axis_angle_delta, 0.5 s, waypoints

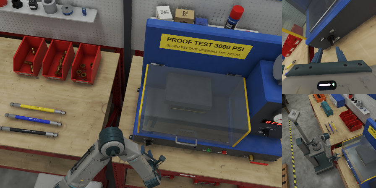R 371 -339 82, 82 20 -53, -20 -78 -59, 45. Camera -91 -307 1418, 53 3 -85, 14 -99 5

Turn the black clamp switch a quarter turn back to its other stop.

position: -1.0 -5.0 0.6; rotation: 0.49 -0.78 0.39 14.4
